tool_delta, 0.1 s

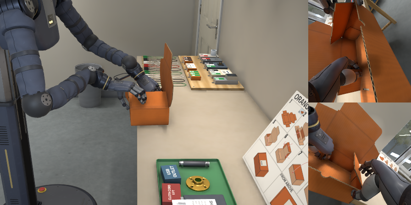R -64 572 1316, 47 88 -1, 88 -47 -2, 63, tips 15 9 124, 20 89 125, 4 85 125, -12 82 121, -28 84 109. L 18 647 1503, 43 87 24, -49 0 87, 0, tips 17 -58 121, 19 -72 124, 1 -58 130, -12 -54 121, -24 -56 109. Base. Camera 1505, 1 40 92, 100 -3 0

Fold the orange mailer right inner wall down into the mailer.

R509503516504505489499t500500500i501496500m500500500r500499500l500500500 L511504516496504501500t505467476i502509499m505524488r501503499l496497501 B500500500
